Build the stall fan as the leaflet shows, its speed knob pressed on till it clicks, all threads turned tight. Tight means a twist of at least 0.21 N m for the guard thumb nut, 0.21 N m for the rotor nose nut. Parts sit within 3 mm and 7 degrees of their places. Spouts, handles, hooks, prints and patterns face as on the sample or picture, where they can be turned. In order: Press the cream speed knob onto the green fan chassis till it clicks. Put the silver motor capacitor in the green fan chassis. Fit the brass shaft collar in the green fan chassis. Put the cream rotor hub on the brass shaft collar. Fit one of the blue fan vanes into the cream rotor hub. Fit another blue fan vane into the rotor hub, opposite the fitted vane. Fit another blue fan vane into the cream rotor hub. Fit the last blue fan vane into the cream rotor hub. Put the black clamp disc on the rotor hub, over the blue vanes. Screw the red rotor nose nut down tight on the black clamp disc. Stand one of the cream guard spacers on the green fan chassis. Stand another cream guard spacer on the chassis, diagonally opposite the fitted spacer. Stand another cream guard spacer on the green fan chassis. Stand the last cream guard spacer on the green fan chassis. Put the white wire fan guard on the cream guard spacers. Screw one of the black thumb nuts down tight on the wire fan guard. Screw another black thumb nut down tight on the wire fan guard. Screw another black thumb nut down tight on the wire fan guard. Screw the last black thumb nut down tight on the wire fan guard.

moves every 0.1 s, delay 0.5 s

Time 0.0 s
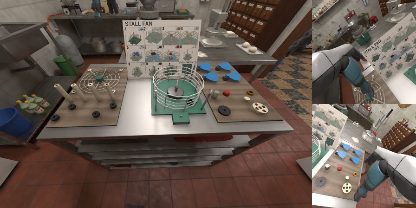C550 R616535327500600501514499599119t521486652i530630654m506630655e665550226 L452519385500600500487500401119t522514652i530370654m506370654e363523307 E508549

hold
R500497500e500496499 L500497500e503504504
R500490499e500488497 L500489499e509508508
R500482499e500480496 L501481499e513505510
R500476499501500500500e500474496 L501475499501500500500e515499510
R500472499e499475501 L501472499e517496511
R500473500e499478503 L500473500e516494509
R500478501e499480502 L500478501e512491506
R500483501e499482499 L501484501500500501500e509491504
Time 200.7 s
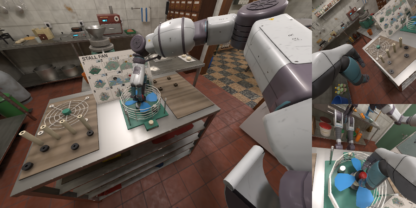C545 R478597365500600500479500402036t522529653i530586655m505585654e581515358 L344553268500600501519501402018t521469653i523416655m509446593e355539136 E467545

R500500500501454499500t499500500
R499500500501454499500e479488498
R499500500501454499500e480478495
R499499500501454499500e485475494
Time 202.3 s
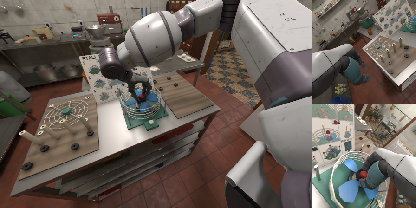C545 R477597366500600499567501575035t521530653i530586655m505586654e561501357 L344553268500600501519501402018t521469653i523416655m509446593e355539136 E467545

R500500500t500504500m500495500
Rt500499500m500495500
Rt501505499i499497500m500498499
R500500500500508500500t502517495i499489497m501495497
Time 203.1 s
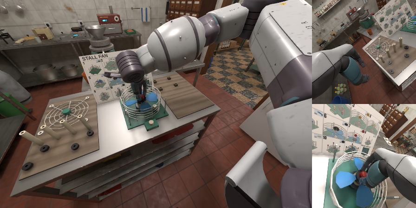C545 R477597365500600499517501598025t521535653i530582654m505578655e580506356 L344554268500600501519501402018t521469653i523416655m509446593e355539136 E467545

R499500501500544499500t504533488i499479493m501489496e462493502
R500500501500544499500t506536486i498477492m501487495e465488499
R500499501500543499500e472493499
R500500501499543499500e477491498
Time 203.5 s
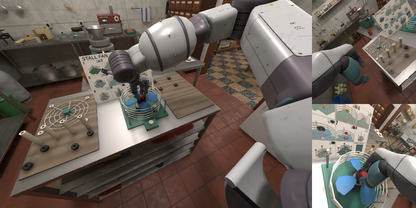C545 R477597365499600499548501588021t521537653i530580654m506577654e573506358 L344554268500600501519501402018t521469653i523416655m509446593e355539136 E467545

R500500501499544500500e482492498
R500499500499544500500
R500499500499543500500
R500500500499541500500e505508502
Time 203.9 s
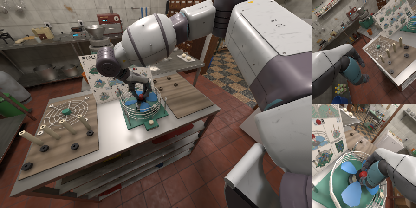C545 R477597366499600501591501542020t520538653i530580654m506577654e559505359 L344553268500600501519501402018t521469653i523416655m509446593e355539136 E467545

R501499499500538500500
R500499499500530500500
R500499499499521500500t509536485m500487494
R500499499499516501500
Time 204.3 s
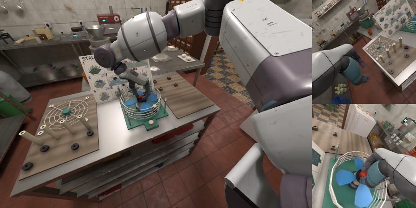C545 R477598366500600501598501479020t520538653i529580654m506578655e552504359 L344554268500600501519501402018t521469653i523416655m509446593e355539136 E467545

R499499499500515501500
R499499498500515500500
R499499498500515500500
R499499498500515501500
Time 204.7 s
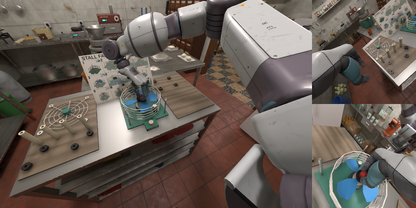C545 R478597366500600501576500435020t518538653i530579654m506578655e554506359 L344553268500600501519501402018t521469653i523416655m509446593e355539135 E467545

R499499498500515501500t512536485
R499499498499515501500
R499499498500515501500
R499499498500515500500t514537485
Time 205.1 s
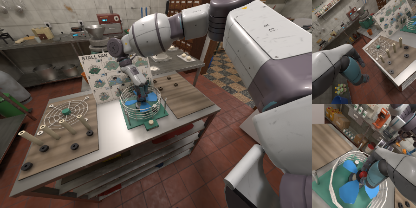C545 R478597366501600501561500420020t517538653i530579654m505578654e557508359 L344553268500600501519501402018t521469653i523416655m509446593e355539135 E467545

R499499499500515500500
R499499499500515501500
R499499499500515501500t516538485i499480492
R499499498500516501500
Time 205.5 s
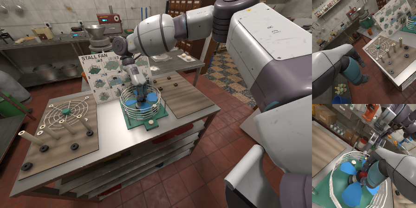C545 R478597366501600500543500409020t516537652i530578654m506578654e561509360 L344553268500600501519501402018t521469653i523416655m509446593e355539135 E467545

R499499498500516501500
R498499498500516501500t518538485m501486494
R498499498500515501500
R498499499500511501500
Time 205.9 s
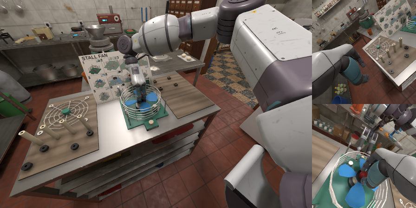C545 R478597366501600500523500403020t515537652i530578654m505579655e566510359 L344553268500600501519501402018t521469653i523416655m509446593e355539135 E467545

hold
hold
R496498499500506500500
R496498498500512500500
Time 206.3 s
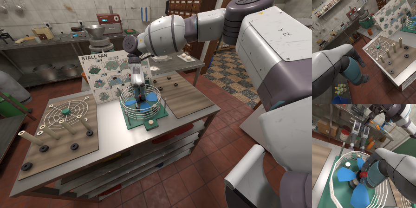C545 R478597366501600500502500400019t517538652i531576653m505578654e571511359 L344553268500600501519501402018t521469653i523416655m509446593e355539135 E467545

R496498498501514500500
R496498499501513500500e511497497
R496499499500513501500e510496497
R496499499500513501500e511498497
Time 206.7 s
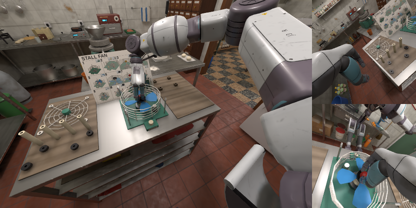C545 R478597366500600500495500400018t521538653i531576653m505579655e574511358 L344553268500600501519501402018t521469653i523416655m509446593e355539135 E467545

R496498499501513501500e512499497
R496498499501513501500e512500497
R495498499500509501500t515537485i498483494m501484493e508500498
Re503499499
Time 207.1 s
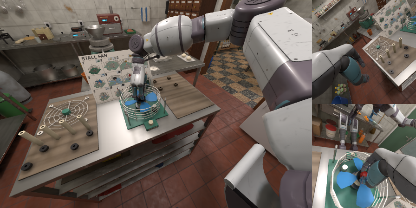C545 R478597366501600500478500403019t520538653i531576653m505579655e578511358 L344553268500600501519501402018t521469653i523416655m509446593e355539136 E467545

hold
hold
Rt513528490i498487495m501488495
Rt505510498i499496499m500496499
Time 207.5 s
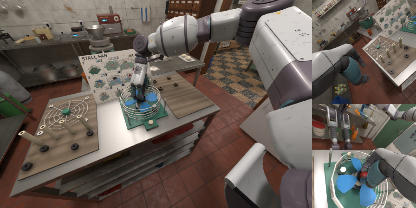C545 R479597365501600500462500407019t518538653i531575653m505579655e582511356 L344553268500600501519501402018t521469653i523416655m509446593e355539135 E467545

Rt500499500i500501500m500501500
R495499500
Ri500501500m500502500
Rt500501499
Rt500500499i499501499m500503500
Rt501495500i499506500m500506500
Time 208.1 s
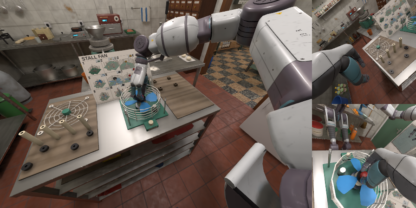C545 R478598365501600499461499408019t518537653i532575653m505579655e583511356 L344553268500600501519501402018t521469653i523416655m509446593e355539135 E467545

Rt502495500i498509500m501505500
Rm501502500
Rt501500500i499502501m501500500
Ri500498501
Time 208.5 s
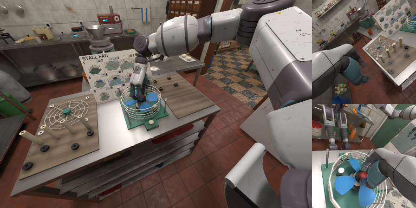C545 R478597365501600499460499408026t519534653i532579654m505581655e583511356 L344553268500600501519501402018t521469653i523416655m509446593e355539136 E467545

Rt501501500
Ri500499500
hold
R500498500
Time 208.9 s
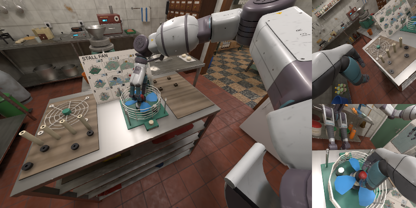C545 R478597365500600500460500408037t520529653i530587654m505586655e583511356 L344553268500600501519501402018t521469653i523416655m509446593e355539136 E467545

R500490500
R502481501500498500500
R510474504500493500500
R519471508500488500500
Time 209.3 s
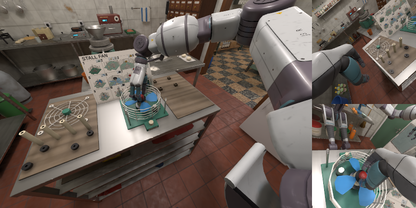C545 R478597365500600500460500408035t521530653i530586655m506586655e583511356 L344553268500600501519501402018t521469653i523416655m509446593e355539136 E467545

R530470512500484500500
R538469515500482499500e515503496
R542468517500481499500
R542469518500480499500
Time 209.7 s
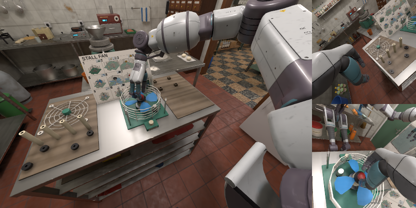C545 R478592366500600500462500407035t521530653i530586655m506586655e584510356 L344553268500600501519501402018t521469653i523416655m509446593e355539136 E467545

R541468517500480499500
R541469517500481498500
R542469517501481498500e511490493
R541469517501481499500e510489493
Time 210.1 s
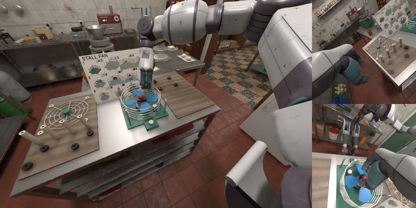C545 R492579371499600500485500401035t521530653i530586655m506586655e589508354 L344553268500600501519501402018t521469653i523416655m509446593e355539136 E467545

R536473515500483499500e507480491
R530478512500486498500e501464487
R524481510501488498500e497455484
R519487507501490498500e497464486
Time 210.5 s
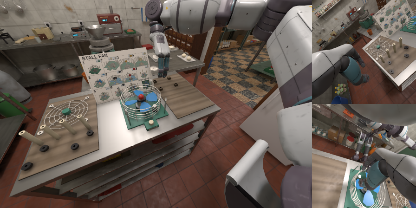C545 R509565378499600500513500401035t521530653i530586655m506586655e596507352 L344553268500600501519501402018t521469653i523416655m509446593e355539136 E467545

R514494505500492499500e497478491
R508501504500495499500e498490496
R503504503500497499500
R500504501
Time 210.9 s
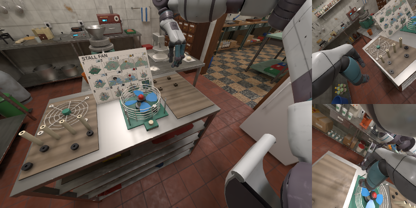C545 R523555384499600500535500407035t521530653i530586655m506586655e599499347 L344553268500600501519501402018t521469653i523416655m509446593e355539135 E467545

R500503500500499500500
R500501499501499500500
hold
hold
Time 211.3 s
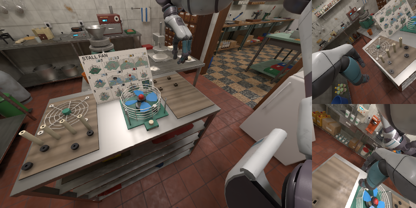C545 R528553387500600500545500411035t521530653i530586655m506586655e598489343 L344553268500600501519501402018t521469653i523416655m509446593e355539136 E467545

hold
B500499499
B499496495
B498492489
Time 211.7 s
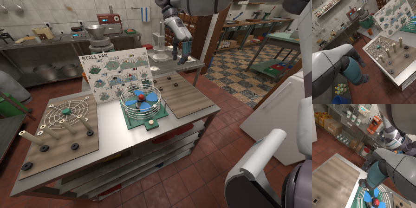C545 R528554386500600500546500411035t521530653i530586655m506586655e598489343 L344553268500600501519501402018t521469653i523416655m509446593e355539136 E467545

B497487482
B495481476
B494476470
B493472465
B492470461
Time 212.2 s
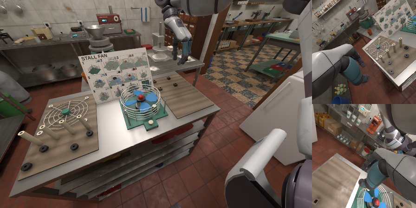C545 R529554386501600501546500411035t521530653i530586655m506586655e599489343 L344554268501600501519501402018t521469653i523416655m509446593e356539136 E467545

B491467457
B490465454
R501500500 B490463452
B490463452
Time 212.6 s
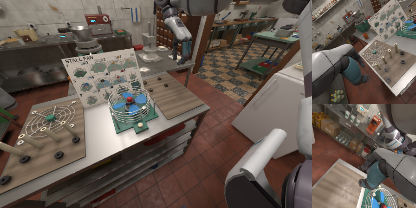C545 R529554386501600501546500411035t521530653i530586655m506586655e599489343 L344554268501600501519501402018t521469653i523416655m509446593e356539136 E467545

B490463452
B490464453
B490465455
B491467458
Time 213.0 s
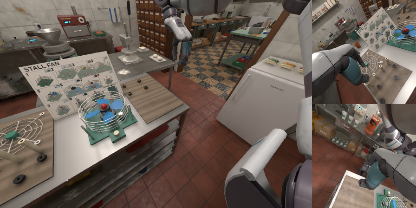C545 R529554386500600501546500411035t521530653i530586655m506586655e599489343 L344554268501600501519501402018t521469653i523416655m509446593e356539136 E467545

B492470461
B493474465
B494478471
B496482477
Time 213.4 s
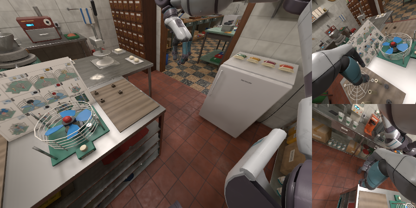C545 R529554386500600500546500411035t521530653i530586655m506586655e598489343 L344553268500600500519500402018t521469653i523416655m509446593e355539135 E467545

B497487483
B498492490
hold
hold
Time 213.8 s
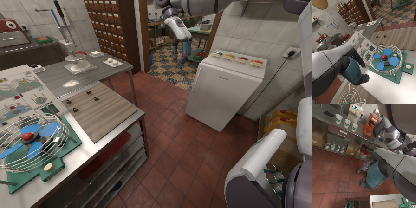C545 R529554386500600500546500411035t521530653i530586655m506586655e598489343 L344553268500600500519500402018t521469653i523416655m509446593e355539135 E467545

hold
hold
hold
hold
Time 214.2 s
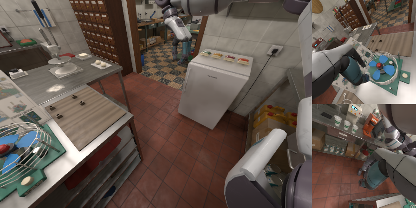C545 R528554386500600500546500411035t521530653i530586655m506586655e598489343 L344553268500600500519500402018t521469653i523416655m509446593e355539135 E467545

E508500
E528500
E558500
E591500
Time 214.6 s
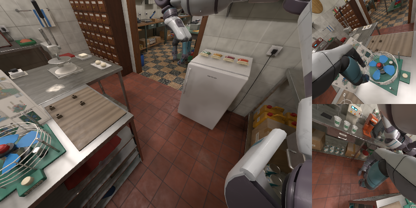C545 R529554387500600501546500411035t521530653i530586655m506586655e599489343 L344553268500600501519501402018t521469653i523416655m509446593e356539136 E467545

E620500
E642500
E654500
E656500
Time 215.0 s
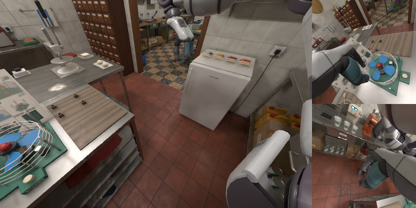C545 R534554385500600501543500410035t521530653i530586655m506586655e602489340 L345553273500600501516501401018t521469653i523416655m509446593e352539140 E469545

E648500
E630500
E603500
E569500
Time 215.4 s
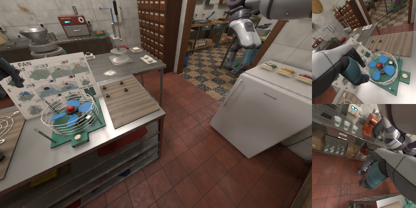C545 R597554355501600500500500400035t521530653i530586655m506586655e639489285 L379553335501600500472501404018t521469653i523416655m509446593e328539212 E494545

hold
hold
hold
hold
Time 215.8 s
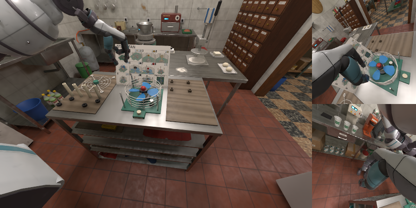C545 R653554272501600500440500420035t521530653i530586655m506586655e644489190 L465553386501600500420501440018t521469653i523416655m509446593e351539318 E531545

hold
hold
hold
L497494501500501500500
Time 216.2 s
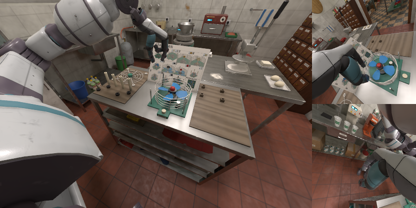C545 R658554235501600500423500436035t521530653i530586655m506586655e631489157 L503553389501600500408501460018t521469653i523416655m509446593e376539350 E545545

L492490504500503500500
L481499510500504500500
L471513516500505500500
L463521520500505500500
L460523521500506500500
L460524522500506500500
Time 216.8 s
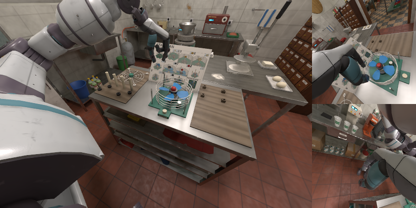C545 R658554234501600500423500436035t521530653i530586655m506586655e630489156 L503553390501600500408501461018t522469653i523416655m509446593e376539350 E545545

L461524522500506500500
L461524522500506500500
L460524522500506500500
L460524522500506500500
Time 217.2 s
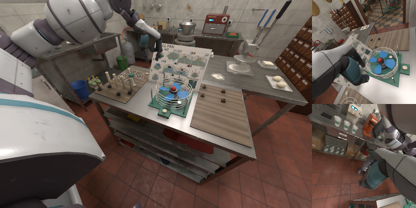C545 R658554234501600500423500436035t521530653i530586655m506586655e630489156 L492556396500600500405500468018t522469653i523416655m509446593e368532343 E545545

L461523521501506500500
L465521519501505501500
L470518516500504501500
L479515512500503501500
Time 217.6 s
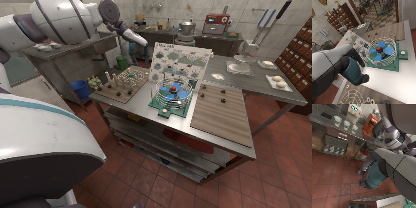C545 R658554234501600500423500436035t521530653i530586655m506586655e630489156 L476566405500600500403500478018t522469653i523416655m509446593e359523334 E545545

L487512508500503501500
L493510503
L497507501500501500500
L500505500
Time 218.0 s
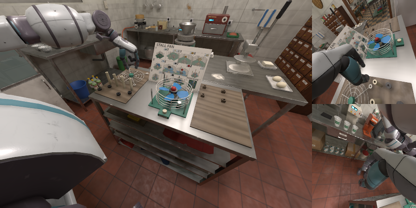C545 R658554234501600500423500436035t521530653i530586655m506586655e630489156 L459576413500600500401500486018t522469653i523416655m509446593e357520330 E545545

L500503500
L500502500
hold
hold
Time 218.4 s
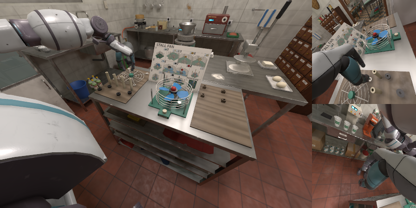C545 R658554234501600500423500436035t521530653i530586655m506586655e630489156 L453582417500600499400500490018t522469653i523416655m509446593e357521330 E545545

hold
hold
hold
hold
